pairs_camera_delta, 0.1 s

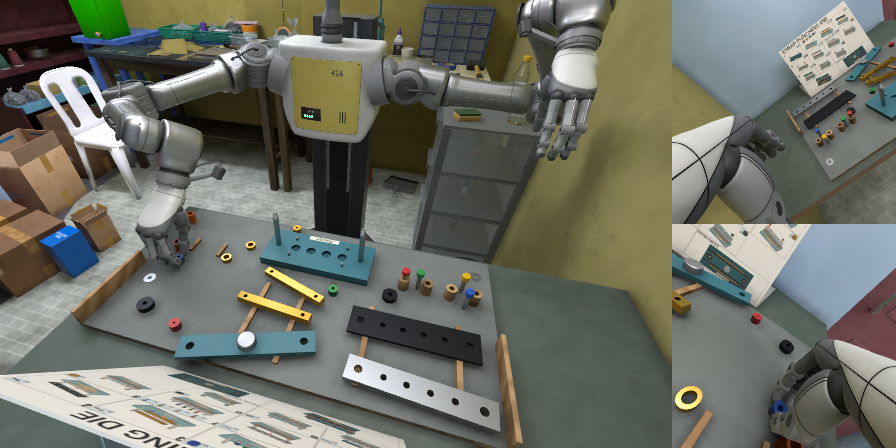R -338 66 681, -2 78 63, -34 58 -73, 11, tips 16 36 135, 26 63 136, 7 64 136, -10 44 69. L 386 -165 601, -2 78 63, 27 -60 75, 104, tips 9 10 133, 25 -112 135, 7 -113 135, -11 -113 131. Base. Camera 517, 2 -78 -63

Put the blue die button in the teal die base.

R: position x=+1 y=-2 z=-2 grip=-11 thumb thumb_x=+1 thumb_y=+11 thumb_z=-3 index index_x=-1 index_y=-7 index_z=-2 middle middle_x=+0 middle_y=-4 middle_z=-2 ring ring_x=+0 ring_y=+0 ring_z=-3 | L: position x=+0 y=+0 z=+0 rotation rx=+0.0 ry=+0.0 rz=+0.0 | base forward=+0 left=+0 turn_left=+0.0
